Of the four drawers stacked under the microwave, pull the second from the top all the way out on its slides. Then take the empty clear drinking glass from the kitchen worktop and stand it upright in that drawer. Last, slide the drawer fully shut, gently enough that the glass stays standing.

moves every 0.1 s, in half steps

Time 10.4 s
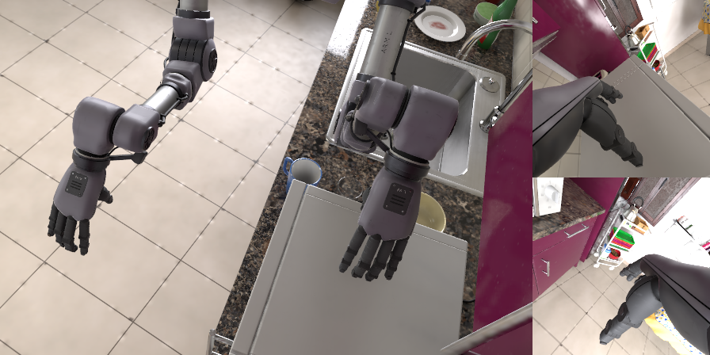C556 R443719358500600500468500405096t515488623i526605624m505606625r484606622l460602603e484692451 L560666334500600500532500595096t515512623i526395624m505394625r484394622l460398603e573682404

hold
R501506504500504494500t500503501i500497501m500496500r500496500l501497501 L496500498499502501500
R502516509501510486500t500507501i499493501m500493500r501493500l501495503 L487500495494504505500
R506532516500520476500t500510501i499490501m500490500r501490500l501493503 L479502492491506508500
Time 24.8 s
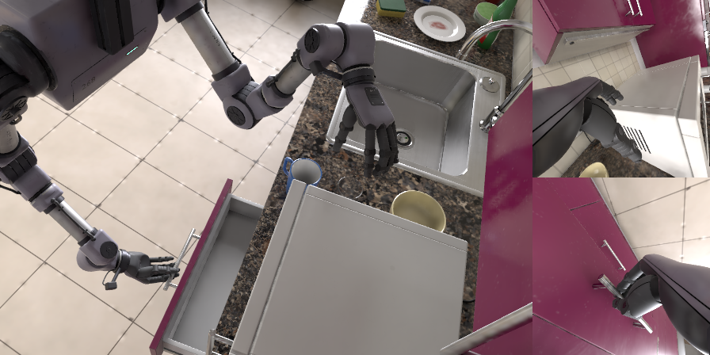C556 R476820375599491508509600500002t515536624i521551625m505555626r489555622l471550610e382738405 L568680383495587451456542579094t515508624i525399626m505398625r484399622l461401605e518715441

R382502537 L527548524504496516500
R383502537 L536560531505494519500
R381502536502500499500 L540566536507494523500
R379502536 L540568538507494523500
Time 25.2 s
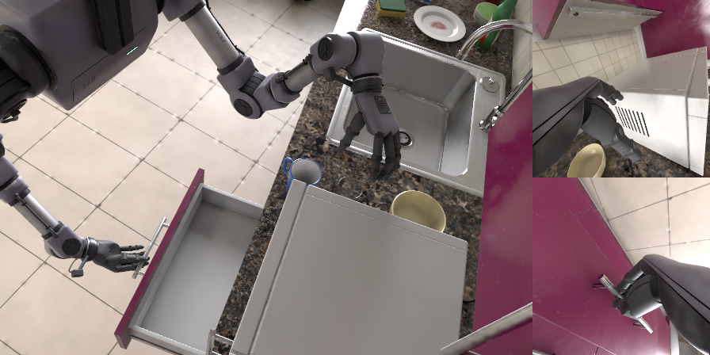C556 R454821382599490508510600500002t515536624i521551625m505555626r489555622l471550610e366731406 L574691389485588454449533579094t515508624i525399626m505398625r484399622l461401605e522718453

R379502536t505531485r500495498 L540568538506494521500
R381502536 L540568538504494522500
R379502536 L541570540505492524500
R383502535 L537568541505492524500
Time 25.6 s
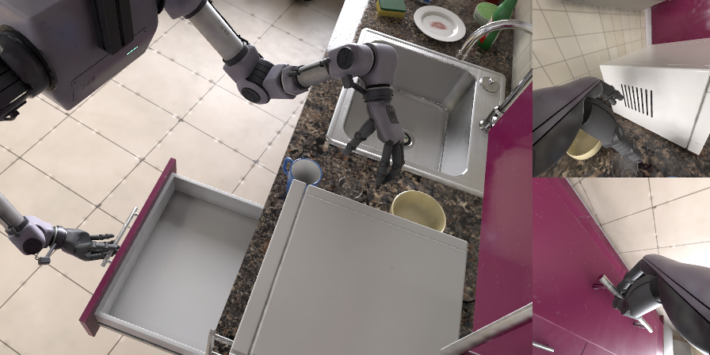C556 R432821389599490508510599500002t515536624i521551625m505555626r489555622l471550610e355725404 L583705397473586457441521578094t515508624i525399626m505398625r484399622l461401605e525719467

R394502531 L537568541506494521500
R409502525 L537568541506494521500
R428502519 L539566541504492522500
R443502514 L536562537504492520500
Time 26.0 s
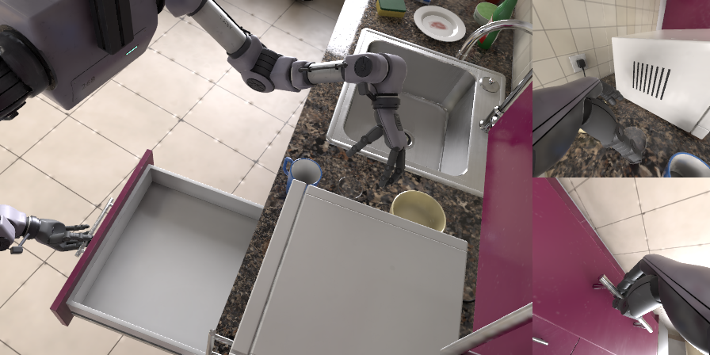C556 R415821395599490508510599500002t515536624i521551625m505555626r489555622l471550610e350721402 L590718405461582459435508576094t515508624i525399626m505398625r484399622l461401605e528718475

R456502508 L527550530504494516500
R466502507 L518536523502496512500
R475502503 L509520512
R485502499502500499500
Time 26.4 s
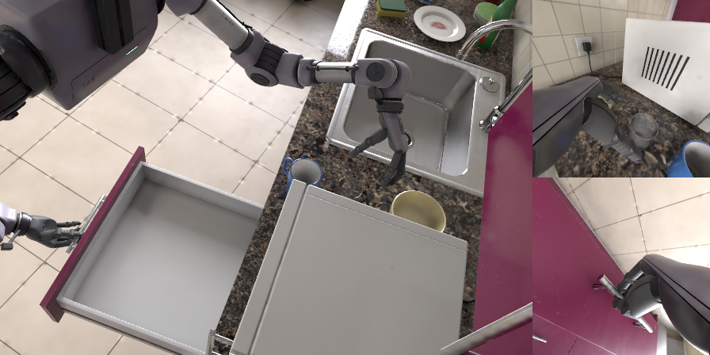C556 R410821397599490508510599500002t515536624i521551625m505555626r489555622l471550610e349720402 L595726410455579459433500574094t515508624i525399626m505398625r484399622l461401605e530716478

R487502499
hold
Rr500496499
hold
L496504500
L494504500
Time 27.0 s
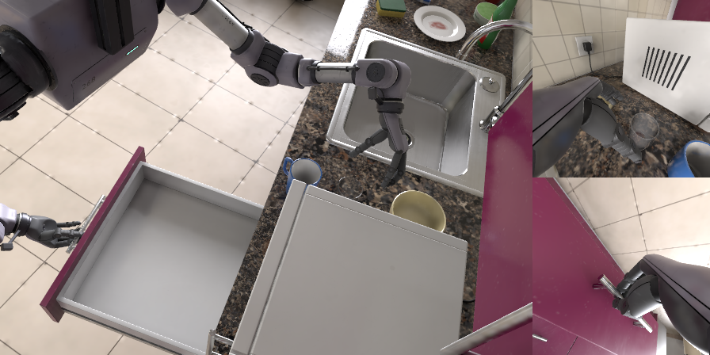C556 R410821397599489508511599501002t515536624i521551625m505555626r489555622l471550610e349720401 L595726410455579459433501574094t515508624i525399626m505398625r484399622l461401605e529716478

hold
hold
hold
R489502498 L487516490t500497500i500503500m500504500r500504500l500501501
R492502497 L476534482t500496500i500505500m500505500r500505500l501502501
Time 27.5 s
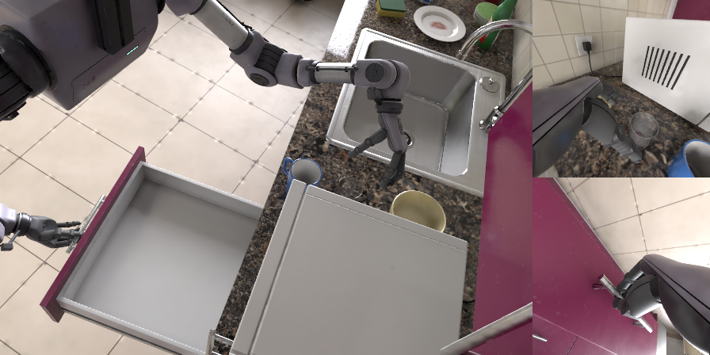C556 R410821397599489508511599501002t515536624i521551625m505555626r489555622l471550610e349720401 L594727410456580459433501574093t515508624i525400626m505399625r484400622l461401605e529717478

L466550473m500505500r500505500l501504502
L465552471i500504500m500505500r500505500l501504502
L467552470i500504500m500505500r500505500l501504502
L471546475i500504500m500505500r500505500l501504502
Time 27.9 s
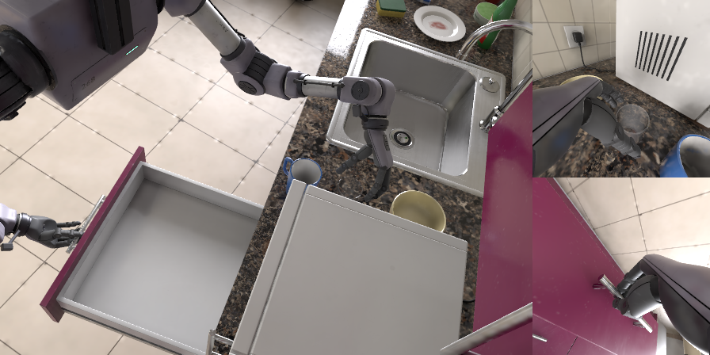C556 R410821397599489508511599501002t515536624i521551625m505555626r489555622l471550610e349720401 L587737404455579459433501574081t515503625i525406626m505406625r485407622l462407608e522723475

Rt506532484i499487494 L477538479t500506499i500504500m500505500r500505500l501504501
L483528485i500504500m500505500r500505500l501504501
L490518491i500504500m500505500r500505500l501504500
Li500504500m500505500r500505500l501503500
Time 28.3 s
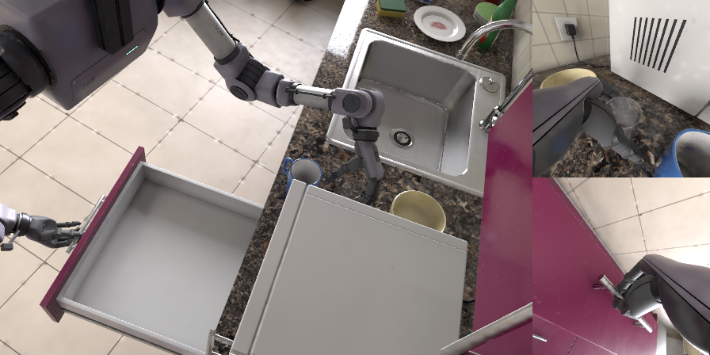C556 R410821397599489509511599501002t515536624i521551625m505555626r489555622l471550610e349720401 L584743401455579459433501574081t515508624i524411626m505413625r486413622l464416610e518726473

Li500504500m500505500r500505500l500500499
Li500504500m500505500r500505500l500498498
Li500504500m500501500r500505500
Li500505500m500499500r500505500
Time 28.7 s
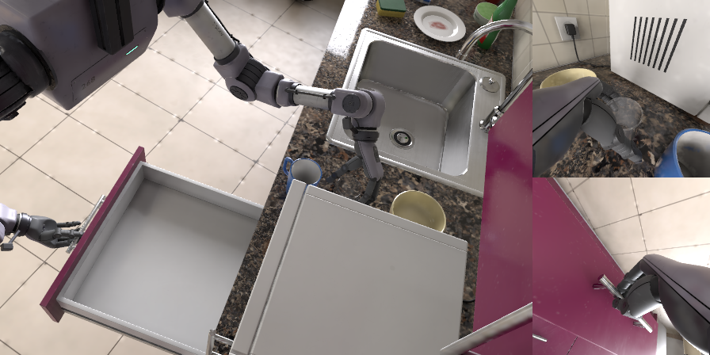C556 R410821397599489509511599501002t515536624i521551625m505555626r489555622l471550610e349720401 L584743401455579459433501574076t515508624i524416626m505417625r486419622l465418610e518726473

Li500505500m500498500r500505500l500502499
L497498499i500505500r500505500l501505500
L497486499t500498501i500501500m500501500r500501500l501505500
L497470499t500490502i500503499m500503499l501504500
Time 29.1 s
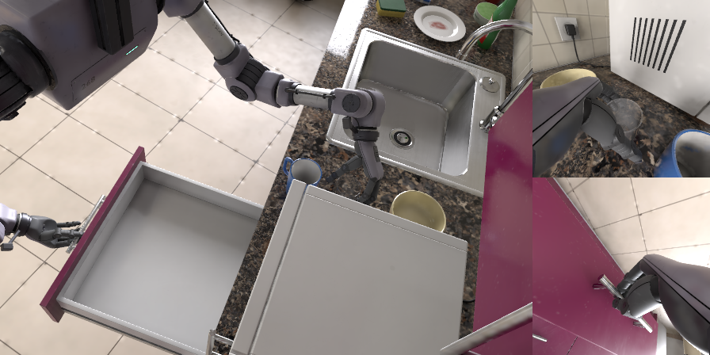C556 R410821397599489509511599501002t515536624i521551625m505555626r489555622l471550610e349720401 L584742401455579459433500574074t515508624i523421626m505416625r487425622l465421609e518726473

L494452500t500478503i499509499m500506499
L488446502t501467501i499515497m500509498
L486452503t501470499i499514498m500509499r500502500l500501500
L488462502t502475498i499515497m500509499r500506499l500502500
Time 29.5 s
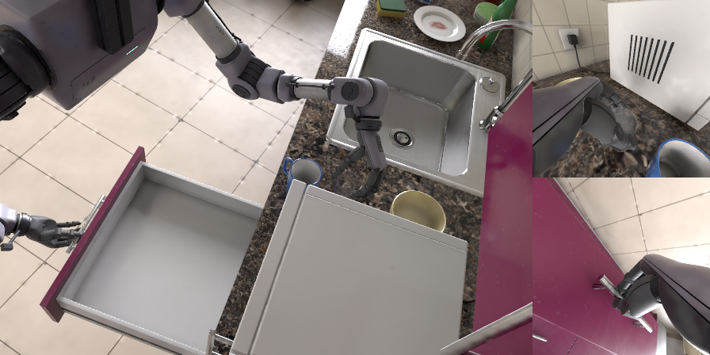C556 R410821397599489509511599501002t515536624i521551625m505555626r489555622l471550610e349720401 L582733402456580459433501574054t515492627i523425625m505420624r487423622l466424609e520725473

L492478501
L496490500t502476497i499516496m500510498l500502500
Lt502475497r500505499l500502500
L499500498t502474497i499515497
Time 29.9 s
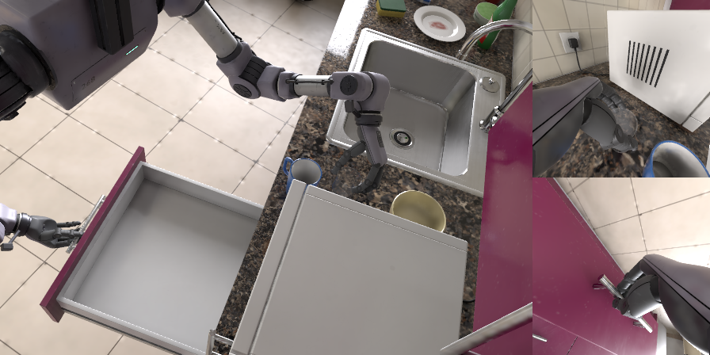C556 R410821397599489509511599501002t515536624i521551625m505555626r489555622l471550610e349720401 L582730402455580459433500574053t515493626i523427625m505422625r487425621l466426609e520725474

hold
Lt502472497i499515497l500501500
hold
L501498497
hold
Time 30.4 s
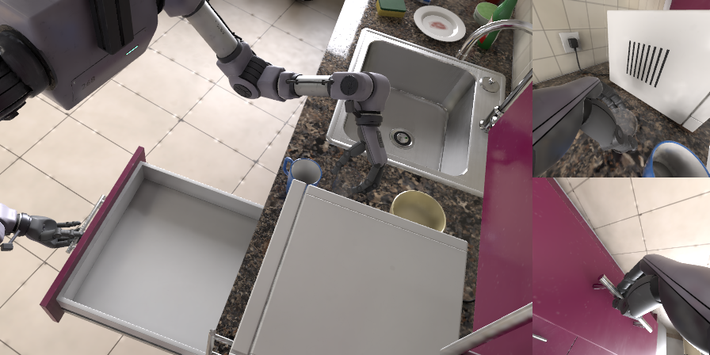C556 R410821397599489509511599501002t515536624i521551625m505555626r489555622l471550610e349720401 L582730402455579459433501574053t515493626i523427625m505422625r487425621l467427609e520724474

hold
hold
L501496514503502497500
L503492535506506493500
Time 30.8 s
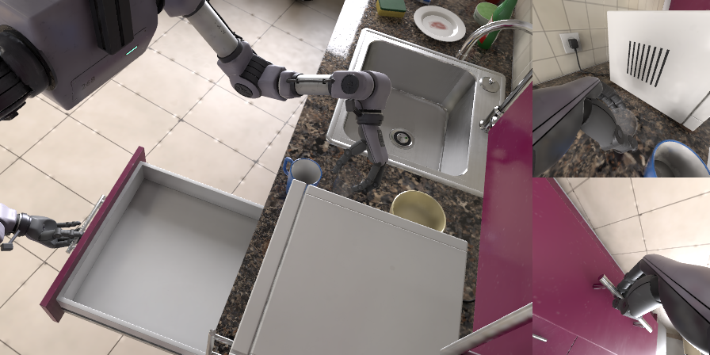C556 R410821397599489509511599501002t515536624i521551625m505555626r489555622l471550610e349720401 L582729404456581460434501575053t515493626i523427625m505422625r487425621l467427609e521724474

Rt507533483i499488494 L501488558507512491500
L495486571507516491500
L479486583506520493500
L461486588503524497500
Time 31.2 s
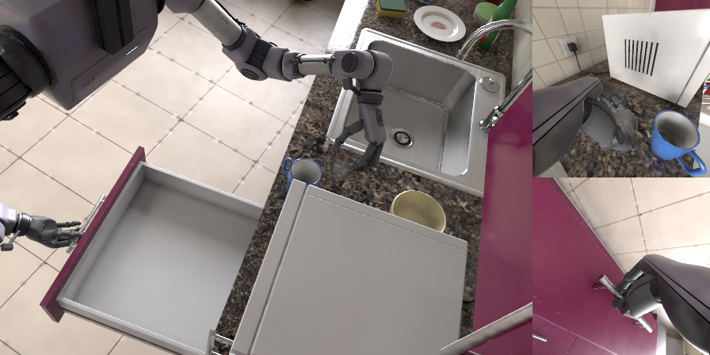C556 R410821397599489509511599501002t516537624i521551624m505555626r489555622l471550610e349720401 L580726419457585469443501582053t515493626i523427625m505422625r487425621l467427609e523722488

L440490583502526499500
L426492574501526502500
L412496562499524503500
L407500553499524503500
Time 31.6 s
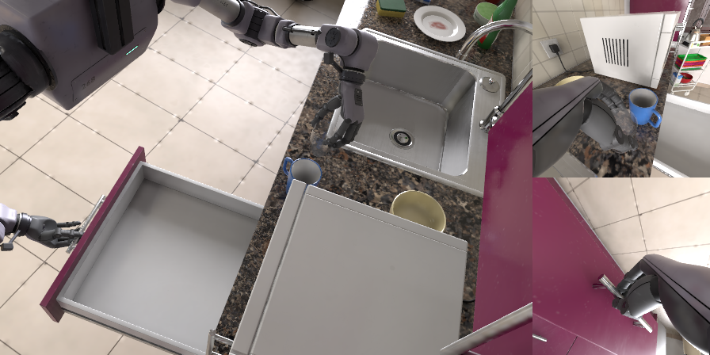C556 R410820397599489509511599501002t516537624i521551624m505556626r489555622l471550610e349720401 L565725434453585477458501591053t515493626i523427625m505422625r487425621l467427609e521716513

L402508547499524503500
L402514540499522503500
L403526533501520502500
L406538530501520502500
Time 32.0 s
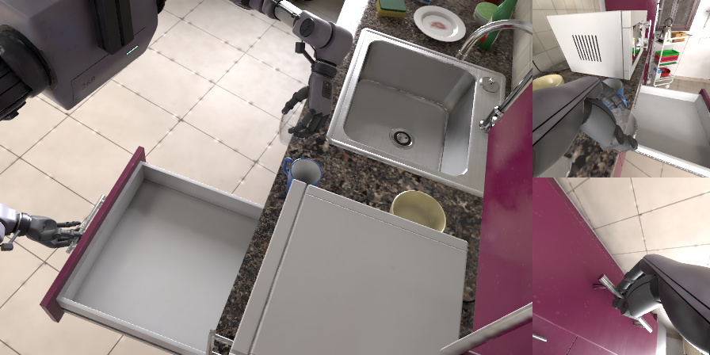C556 R410821397599489509511599501002t516537624i521551624m505556626r489555622l471550610e349720401 L545729443450585486473500596053t515493626i523427625m505422625r487425621l467427609e515703535

L411552524499516503500
L415562520499512503500
L421570511501508502500
L424574504500506500500
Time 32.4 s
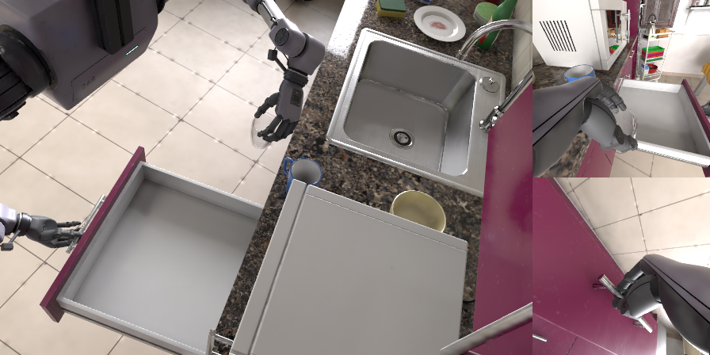C556 R410821397599489509511599501002t516537624i521551624m505555626r489555622l471550610e349720401 L528742447448585490481500598053t515493626i523427625m505422625r487425621l467427609e507698544

L425574488
L429570476500498500500
L437568464500494500500
L445566459500494500500t503472497m500509498l500501500
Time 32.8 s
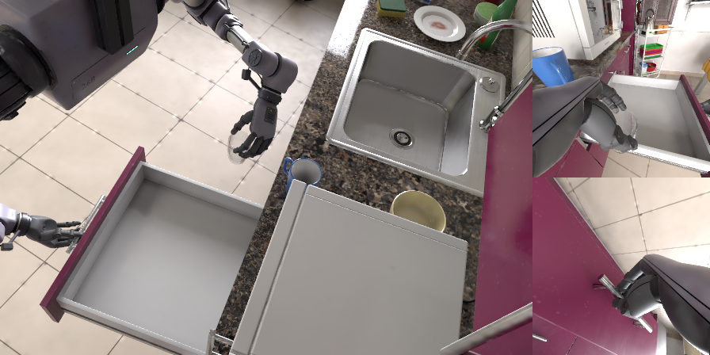C556 R410821397599489509511599501002t516537624i521551624m505555626r489555622l471550610e349720401 L514757441448584488479500598053t515493626i523427625m505422625r487425621l467427609e486720535

L451564452500494500500
L457564446499492498500
L466568434499490498500
L474570427502490499500
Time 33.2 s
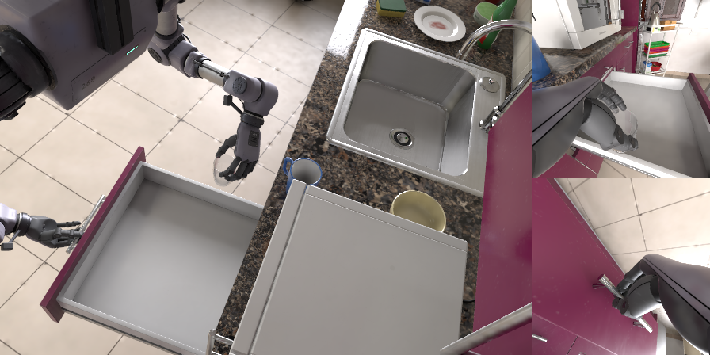C556 R410821397599489508511599501002t516537624i521551624m505556626r489555622l471550610e349720401 L506771430449585485473501596053t516493626i523427625m505422625r487425621l467428609e462738509

L482570421502490499500
L489572423500490500500
Rt506533483i499489496m500492497 L498576423499490498500
L506580433499490498500
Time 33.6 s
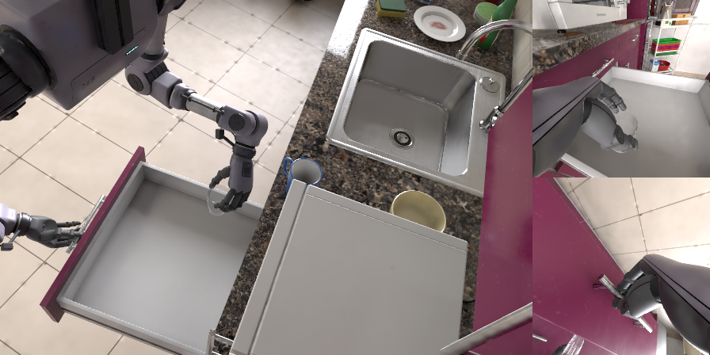C556 R410820397599489509511599501002t516537624i521551625m505556626r489555623l471550610e349720401 L505786414450584481466501594053t516493626i523427625m505422625r487425621l467428609e451741484

L510584455501492497500
L513590478502494499500
L510580494
L504566500
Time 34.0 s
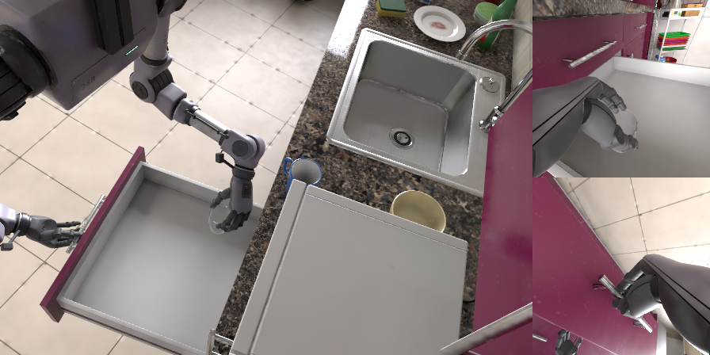C556 R410820397599489508511599501002t516537624i521551625m505556626r489555623l471550610e349720401 L507803410450584480463500593053t516493626i523427625m505422625r487425621l467428609e455742477

L501546502
L498532501
L500522500
L499518498t501473497r500504500
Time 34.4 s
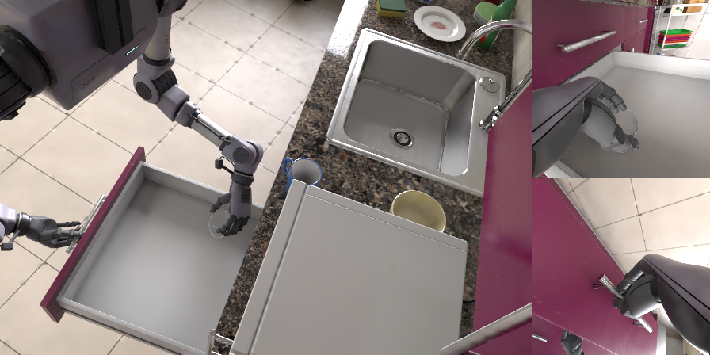C556 R410820397599489508511599501002t516537624i521551625m505556626r489555623l471550610e349720401 L508809410450584480463500593053t517493626i523427625m505423624r487426621l467428609e457742477

L498512501
L496512501t498472497
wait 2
L496508501t498478498i499510497m500506499
Lt499493500i500504499m500502500r500501500
L496506501t501500500i500499500m500499500r500499500
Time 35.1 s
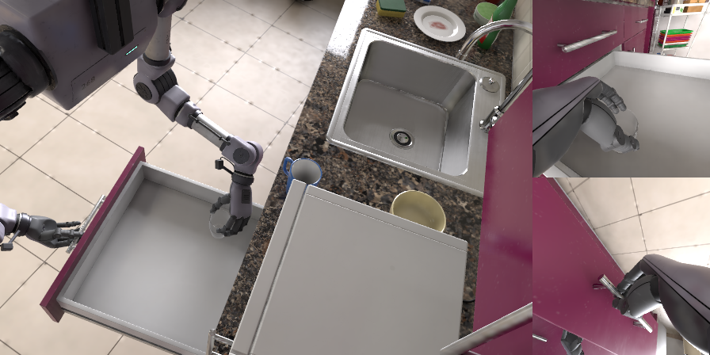C556 R410820397599489509511599501002t516537624i521551625m505556626r489555623l471550610e349720401 L508810409451585480463501593054t517495625i523428624m505423624r487427621l467428609e457742477

L496504501t500500501l500499500
L496502501t500500501i500499500m500499500r500499500l500498500
L496498501t499500500i500499500m500499500r500499500
L501484502t500502500i500497500m500497500r500497500l499496500
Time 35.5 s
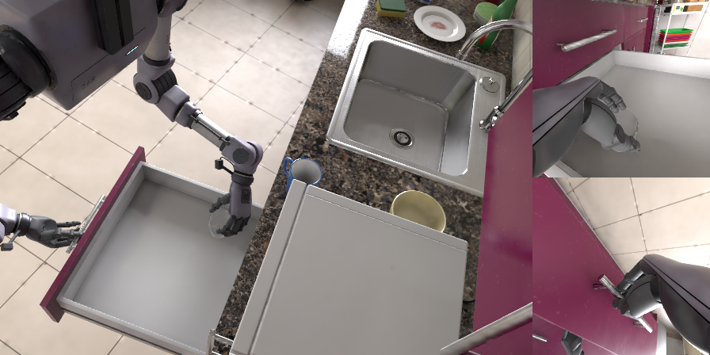C556 R410820397599489509511599501002t516537624i521551625m505556626r489555623l471550610e349720401 L508809410451585480463500593058t517497626i523425625m505421624r487425622l466426609e457742477

L503468503t499508499i501491500m500490500r499492500l498493500
L510444503t499514498i501485501m500484501r499485500l497486500
L508424505i502481501m500482501r498482500l497487499
L497412514499500498500t499507498i501486501m500487501r498483500l497488498
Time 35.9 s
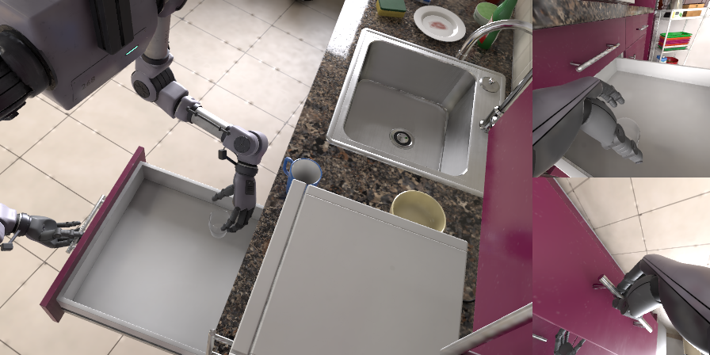C556 R410820397599489509511599501002t516537624i521551625m505556626r489555623l471550610e349720401 L510797411451585480463500593090t516510624i525406626m505403625r485407622l463411609e456742479

L484412525499498496500i501491500l498492497
L484416536499500498500i500495500m500498500r500495500l499494498
L494424541499502503500r500498500l499495498
L504440537500502504500
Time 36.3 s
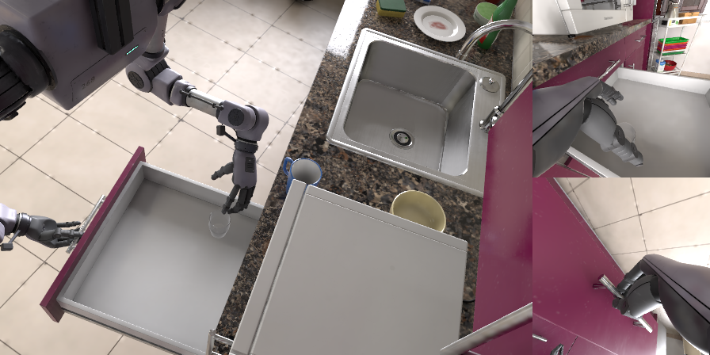C556 R410820397599489509511599501002t516537624i521551625m505556626r489555623l471550610e349720401 L508780419452586480463501593096t515512623i525399626m505399626r484399622l461402605e451741486

L504460526
L501478514t500499501
hold
Ri499488494m500491495r500497499 L497500499t500497501
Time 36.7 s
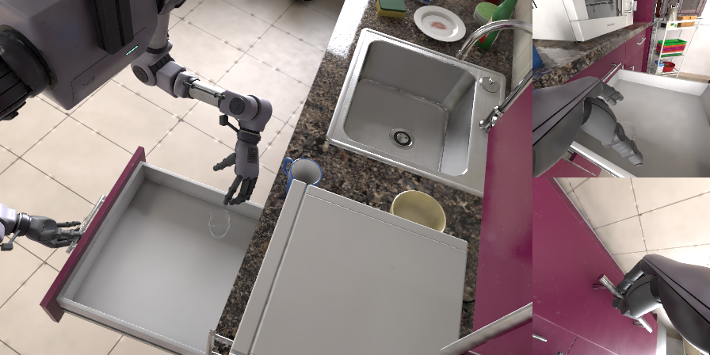C556 R410820397599489509511599501002t516537624i521551625m505556626r489556623l471550610e349720401 L508776421452585480463501593096t515511623i525399626m505399626r484399622l461402605e453741492

L499500496501500502500
Lt500497501
L497502499
hold
